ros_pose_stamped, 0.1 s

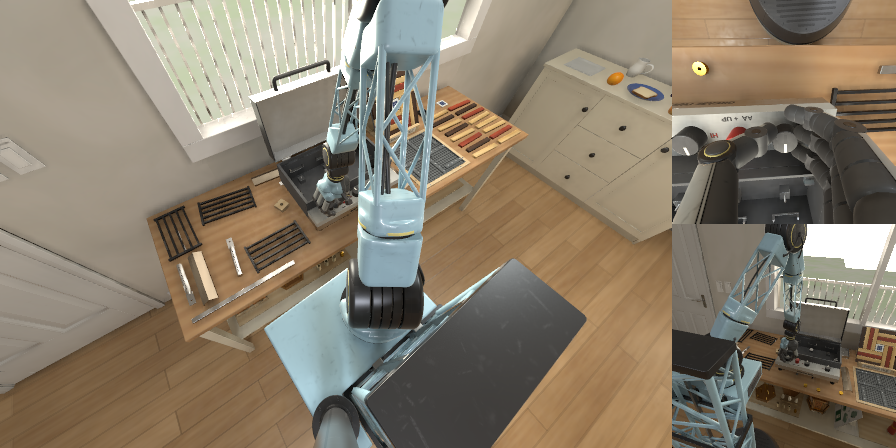R 479 -181 144, 7 6 -100, 12 99 7, 21, tips 0 -21 175, 30 9 174, 0 24 178, -30 22 178. Base. Camera -5 162 954, 42 -32 -85, -60 -80 0
pose: {position: {x: 0.4790, y: -0.1807, z: 0.1440}, orientation: {x: 0.063, y: 0.997, z: 0.032, w: 0.035}}
gripper: {position: 0.0212}
thumb: {thumb_x: 0.0000, thumb_y: -0.0210, thumb_z: 0.1753}
index: {index_x: 0.0303, index_y: 0.0089, index_z: 0.1737}
middle: {middle_x: 0.0000, middle_y: 0.0235, middle_z: 0.1782}
ring: {ring_x: -0.0303, ring_y: 0.0220, ring_z: 0.1781}
base: {forward: 0.0000, left: 0.0000, turn_left: 0.000}

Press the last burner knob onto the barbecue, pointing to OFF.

pose: {position: {x: 0.4782, y: -0.1806, z: 0.1372}, orientation: {x: 0.058, y: 0.997, z: 0.032, w: 0.035}}
gripper: {position: 0.0058}
thumb: {thumb_x: 0.0000, thumb_y: -0.0025, thumb_z: 0.1678}
index: {index_x: 0.0303, index_y: 0.0088, index_z: 0.1737}
middle: {middle_x: 0.0000, middle_y: 0.0054, middle_z: 0.1722}
ring: {ring_x: -0.0303, ring_y: 0.0059, ring_z: 0.1721}
base: {forward: -0.0001, left: 0.0000, turn_left: 0.000}
